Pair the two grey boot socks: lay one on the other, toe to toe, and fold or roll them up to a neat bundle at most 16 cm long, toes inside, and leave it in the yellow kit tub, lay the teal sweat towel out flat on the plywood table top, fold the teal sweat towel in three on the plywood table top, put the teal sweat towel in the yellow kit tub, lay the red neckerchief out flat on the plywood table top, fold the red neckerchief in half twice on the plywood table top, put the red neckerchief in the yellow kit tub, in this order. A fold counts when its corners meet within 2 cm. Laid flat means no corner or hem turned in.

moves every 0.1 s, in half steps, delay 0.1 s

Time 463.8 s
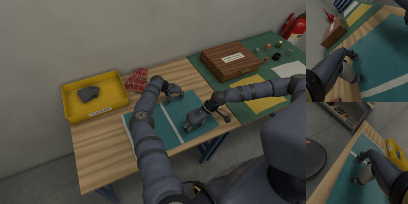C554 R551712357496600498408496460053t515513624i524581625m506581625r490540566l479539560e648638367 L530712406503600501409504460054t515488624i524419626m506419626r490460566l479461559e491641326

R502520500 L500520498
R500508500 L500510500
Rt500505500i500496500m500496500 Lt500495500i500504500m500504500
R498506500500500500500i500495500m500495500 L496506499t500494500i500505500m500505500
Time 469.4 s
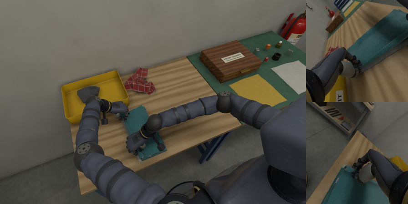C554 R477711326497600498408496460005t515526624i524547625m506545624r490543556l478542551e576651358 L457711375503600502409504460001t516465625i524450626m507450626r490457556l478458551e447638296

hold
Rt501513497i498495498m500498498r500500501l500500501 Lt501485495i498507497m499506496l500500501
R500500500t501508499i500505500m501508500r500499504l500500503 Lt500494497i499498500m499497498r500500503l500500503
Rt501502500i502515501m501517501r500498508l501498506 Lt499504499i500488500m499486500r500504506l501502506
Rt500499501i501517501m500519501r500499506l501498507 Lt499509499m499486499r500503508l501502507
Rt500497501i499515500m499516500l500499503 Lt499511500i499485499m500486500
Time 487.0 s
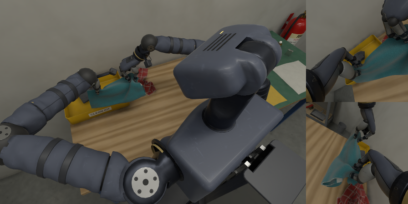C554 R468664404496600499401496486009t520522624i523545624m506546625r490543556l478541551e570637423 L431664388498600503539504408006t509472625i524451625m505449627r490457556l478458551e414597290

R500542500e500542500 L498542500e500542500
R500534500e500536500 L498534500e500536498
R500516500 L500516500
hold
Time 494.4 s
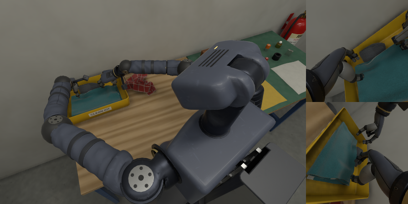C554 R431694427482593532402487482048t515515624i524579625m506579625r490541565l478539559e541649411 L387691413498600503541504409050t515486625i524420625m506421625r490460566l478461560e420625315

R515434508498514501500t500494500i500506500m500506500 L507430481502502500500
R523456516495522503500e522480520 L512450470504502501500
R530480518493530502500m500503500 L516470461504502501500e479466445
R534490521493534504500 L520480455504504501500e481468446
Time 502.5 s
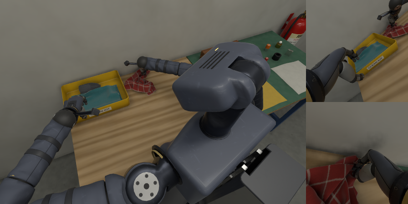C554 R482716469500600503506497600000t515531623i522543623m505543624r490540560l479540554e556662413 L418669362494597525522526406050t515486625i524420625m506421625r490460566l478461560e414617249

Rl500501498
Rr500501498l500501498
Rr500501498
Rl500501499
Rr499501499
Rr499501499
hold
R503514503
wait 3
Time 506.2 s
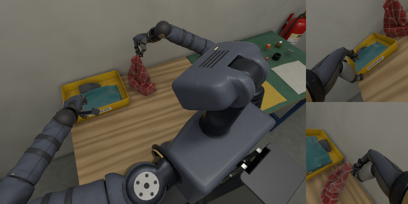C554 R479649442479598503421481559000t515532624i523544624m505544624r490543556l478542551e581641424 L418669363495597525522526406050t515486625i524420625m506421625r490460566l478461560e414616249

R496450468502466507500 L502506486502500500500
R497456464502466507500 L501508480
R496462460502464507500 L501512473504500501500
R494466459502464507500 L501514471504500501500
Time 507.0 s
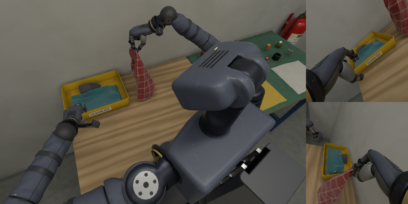C554 R476632425471595494405471510000t515532624i523544624m505544624r490543556l478542551e579638425 L418674353493595530522531407050t515486625i524420625m506421625r490460566l478461560e418621237

R494466459502466507500 L501516471504500501500
R494466459502466507500 L501516471
R494466459503464505500 L501514471504500501500
R493468461505464505500 L499514471504500501500
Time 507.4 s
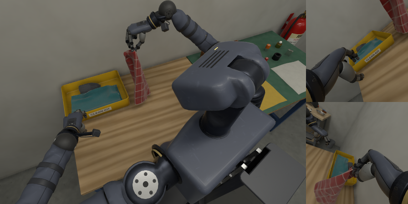C554 R475625416469594488407467485000t515532624i523544624m505544624r490543556l478542551e574636425 L418677347492594532522533408050t515486625i524420625m506421625r490460566l478461560e422624230

R494466459504464507500 L502514469504500501500
R494466459502464507500 L501514471504500501500
R495468462503466505500 L501514473504500501500
R494470466503470505500 L500512475
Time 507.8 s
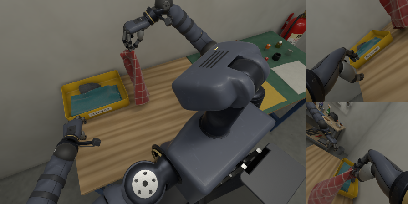C554 R474617407468593483416464460000t515532624i523544624m505544624r490543556l478542551e566634424 L418680341492593535521536409050t515486625i524420625m506421625r490460566l478461560e427627223

R494478474501476504500 L501510480502500500500
R496486483500484502500 L502506486
hold
R500498498500498500500
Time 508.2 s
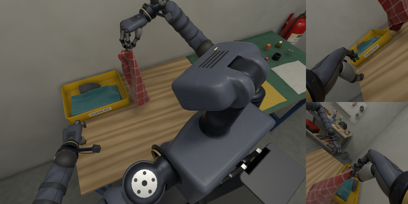C554 R473614403469593479422463450000t515532624i523544624m505544624r490543556l478542551e562633423 L419682337491593536521537410050t515486625i524420625m506421625r490460566l478461560e429628220

R502500500
hold
hold
hold
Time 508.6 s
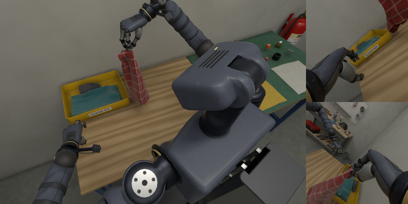C554 R473614403469593479422463449000t515532624i523544624m505544624r490543556l478542551e562633423 L419682338491593536521537410050t515486625i524420625m506421625r490460566l478461560e429628220

hold
hold
R500500500
hold
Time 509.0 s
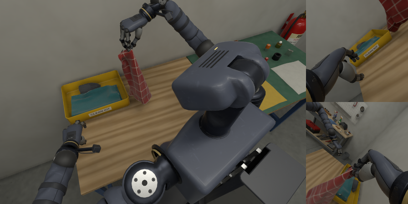C554 R473614403469593479422463449000t515532624i523544624m505544624r490543556l478542551e562633423 L419682338491593536521537410050t515486625i524420625m506421625r490460566l478461560e429628220

hold
hold
hold
hold
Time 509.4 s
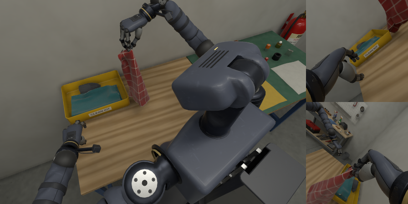C554 R473614403469593479422463449000t515532624i523544624m505544624r490543556l478542551e562633423 L419682338491593536521537410050t515486625i524420625m506421625r490460566l478461560e429628220

hold
hold
R500496500e506492501 L500498500
R500484500e506480501 L500486500e502488499
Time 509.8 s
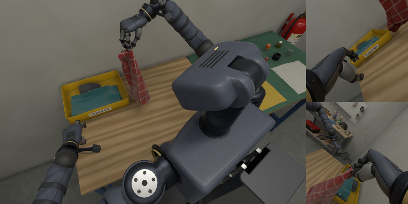C554 R473614403469593479422463449000t515532624i523544624m505544624r490543556l478542551e562632423 L419681338491593536521537410050t515486625i524420625m506421625r490460566l478461560e429628220

R502468500e502466500 L500470500e502474499
R502458499e500460500 L500458498e500460498
R500460498e502460500 L500458498e500456500
R500470500e502468500 L502470499e500468500
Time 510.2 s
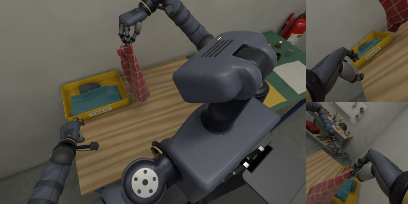C554 R473606403469593479422463449000t515532624i523544624m505544624r490543556l478542551e562624423 L419674337491593536521537410050t515486625i524420625m506421625r490460566l478461560e429620220

L500484502e500486500
L500496502e500498500
R500500500
hold
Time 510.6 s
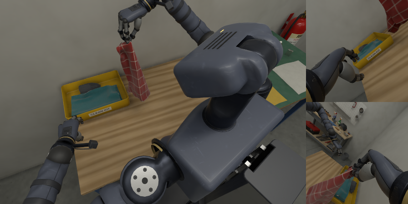C554 R473604403469593479422463449000t515532624i523544624m505544624r490543556l478542551e563622423 L418672338491593536521537410050t515486625i524420625m506421625r490460566l478461560e429619220

hold
hold
B496500497
B485500488
B470501476
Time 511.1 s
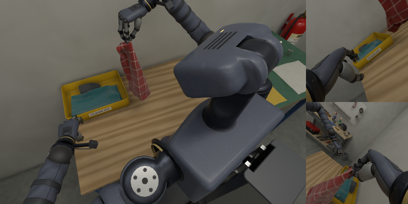C554 R474604403469593479422463450000t515532624i523544624m505544624r490543556l478542551e566622421 L419672338492593536521537409050t515486625i524420625m506421625r490460566l478461560e430619220

R510494492 L508494494502500500500 B457501466
B447502460
R510494492 L507496496 B442502455
B441503454
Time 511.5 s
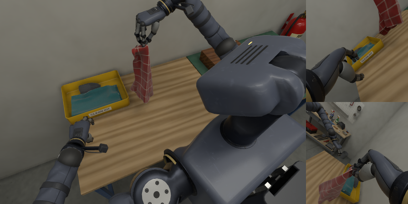C554 R497604394467593483417462458000t515532624i523544624m505544624r490543556l478542551e592622401 L436672335496593537511537408050t515486625i524420625m506421625r490460566l478461560e434619216

B445502458
B453502465
B464501473
L498502501 B478501484
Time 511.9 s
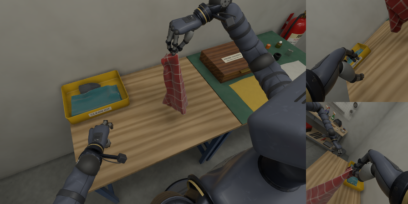C554 R523604381465593487413462469000t515532624i523544624m505544624r490543556l478542551e616622379 L455672330500593538500538407050t515486625i524420625m506421625r490460566l478461560e438619213

R492504506 L495502503
hold
hold
hold
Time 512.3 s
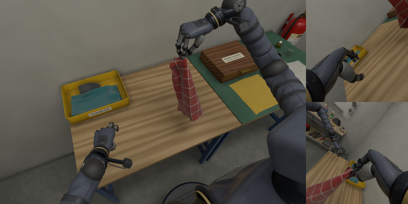C554 R525604379465593487412463470000t515532624i523544624m505544624r490543556l478542551e617622376 L456672328501593537499537407050t515486625i524420625m506421625r490460566l478461560e438619212

R505496495
hold
hold
hold
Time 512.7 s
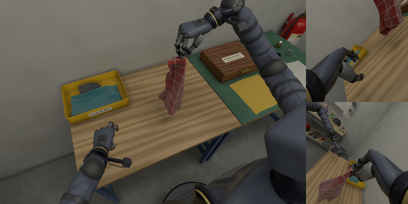C554 R526604378465593488412462470000t515532624i523544624m505544624r490543556l478542551e617622376 L457671328501593538499538407050t515486625i524420625m506421625r490460566l478461560e438619212

hold
hold
hold
hold
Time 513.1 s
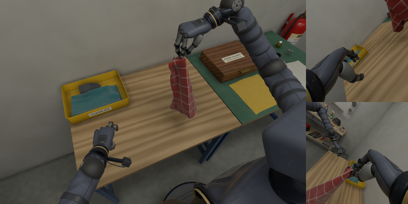C554 R525604379465593487412463470000t515532624i523544624m505544624r490543556l478542551e617622376 L457672328501593537499537407050t515486625i524420625m506421625r490460566l478461560e438619212

hold
hold
hold
hold
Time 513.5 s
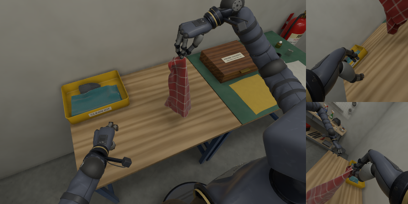C554 R525604379465593487412463470000t515532624i523544624m505544624r490543556l478542551e617622376 L457672329501593537499537407050t515486625i524420625m506421625r490460566l478461560e438619212

hold
hold
hold
hold
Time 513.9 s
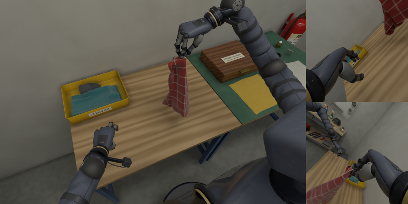C554 R525604379465593487412463470000t515532624i523544624m505544624r490543556l478542551e617622376 L457672329501593537499537407050t515486625i524420625m506421625r490460566l478461560e438619212

hold
hold
hold
hold
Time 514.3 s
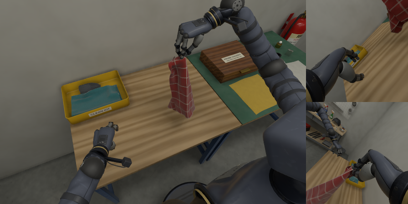C554 R525604379465593487412463470000t515532624i523544624m505544624r490543556l478542551e617622376 L457672328501593537499537407050t515486625i524420625m506421625r490460566l478461560e438619212

hold
hold
hold
hold
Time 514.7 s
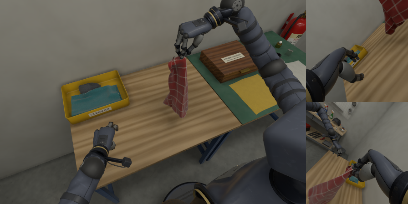C554 R525604379465593487412463470000t515532624i523544624m505544624r490543556l478542551e617622376 L457672328501593537499537407050t515486625i524420625m506421625r490460566l478461560e438619212

hold
hold
hold
hold
